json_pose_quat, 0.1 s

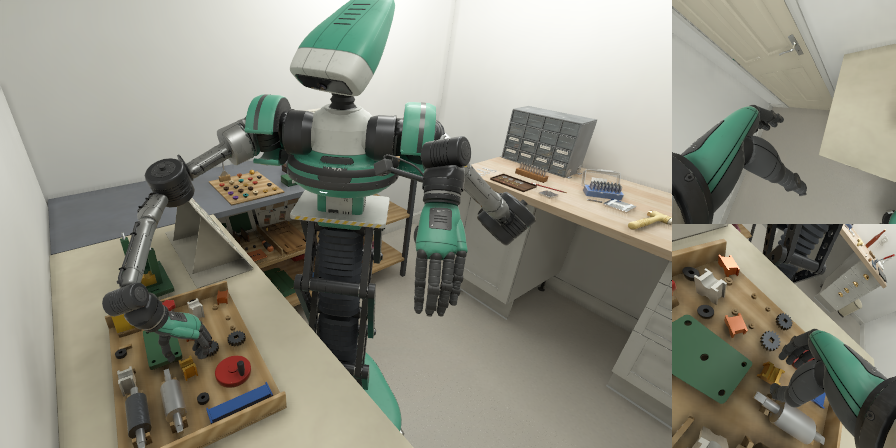R 469 -282 935, 9 -9 -99, -72 68 -12, 41, tips 15 19 124, 21 74 125, 4 75 125, -13 75 122, -28 77 109. L 495 227 1234, 0 0 -100, -100 0 0, 96, tips 15 12 123, 21 -106 124, 4 -106 125, -13 -107 122, -28 -104 102. Base. Camera 1030 173 1631, -86 -16 -48, -19 98 2
{"right": {"position": [0.469, -0.282, 0.935], "rotation": [0.023, -0.395, 0.917, -0.058], "gripper": 0.041, "thumb": [0.015, 0.019, 0.124], "index": [0.021, 0.074, 0.125], "middle": [0.004, 0.075, 0.125], "ring": [-0.013, 0.075, 0.122], "little": [-0.028, 0.077, 0.109]}, "left": {"position": [0.495, 0.227, 1.234], "rotation": [0.001, 0.707, -0.707, -0.001], "gripper": 0.096, "thumb": [0.015, 0.012, 0.123], "index": [0.021, -0.106, 0.124], "middle": [0.004, -0.106, 0.125], "ring": [-0.013, -0.107, 0.122], "little": [-0.028, -0.104, 0.102]}, "base": [0.000, 0.000, 0.000]}

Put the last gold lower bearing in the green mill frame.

{"right": {"position": [0.467, -0.282, 0.912], "index": [0.022, 0.075, 0.125]}, "left": {"position": [0.495, 0.226, 1.234]}}
